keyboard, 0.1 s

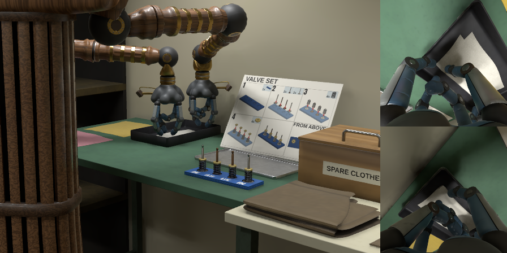R 52 482 2486, 0 100 0, -66 0 -75, 0, tips 0 35 115, 27 0 179, 0 -7 139, -17 0 179. L -85 484 2336, 0 100 0, -75 0 66, 25, tips 0 17 179, 39 0 180, 0 -27 179, 26 0 114. Base. Camera 1377, 0 20 98, 100 0 0

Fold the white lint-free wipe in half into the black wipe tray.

R> r7 L> r7 s1 x1
